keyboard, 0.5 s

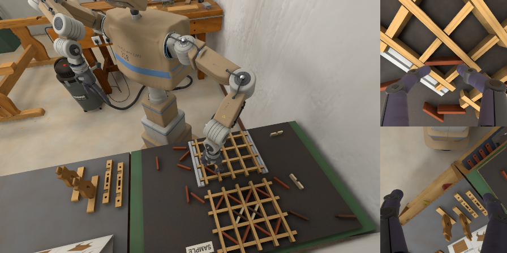R -461 543 615, 0 100 0, 84 0 -54, 126, tips 0 -74 146, 0 74 147. L 73 805 361, 0 100 0, 83 0 -55, 41, tips 0 29 146, 0 -29 147. Base. Camera 881, -3 79 61, 100 4 0

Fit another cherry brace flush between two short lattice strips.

L> a12 r5 s21 k1 q15 j1 x16 thumb 0 -9 0 index 0 10 0
